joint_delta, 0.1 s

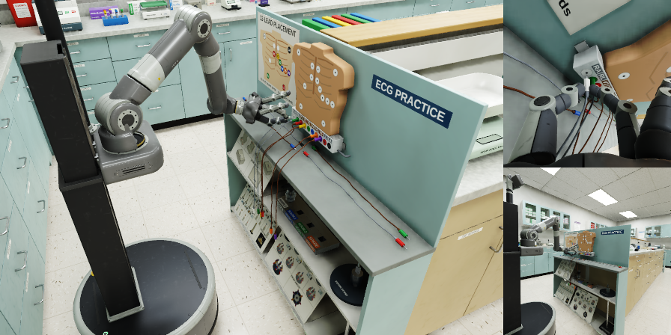R joints -17 50 13 114 85 -90 34, 710 94 864, 85 -48 -22, -5 -49 87, 5, tips 0 -16 175, 30 125 156, 0 12 177, -30 124 157. Torso joints 679. Base. Camera 4 -1159 1580, 33 76 -56, 91 -42 -2

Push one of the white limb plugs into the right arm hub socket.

R500506498489497503496495t500527487i500501499m500460474r500500500 B500500500
